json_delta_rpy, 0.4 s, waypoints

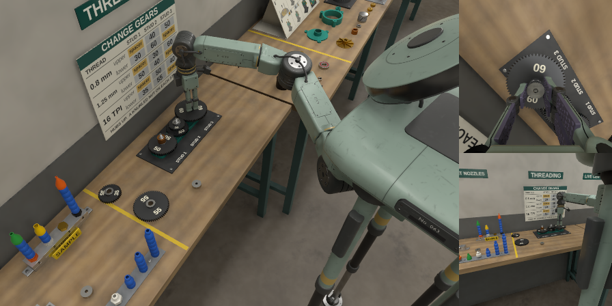R 844 42 88, 0 0 -100, -94 34 0, 29. Base. Camera -24 648 1015, 48 -44 -76, -68 -73 0

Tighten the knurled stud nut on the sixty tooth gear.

{"arm": {"position": {"x": -0.7, "y": 0.8, "z": 0.0}, "rotation": {"roll": -0.1, "pitch": 0.0, "yaw": 0.1}, "grip": 0.33}, "base": {"forward": -0.2, "left": 0.2, "turn_left": 0.0}}
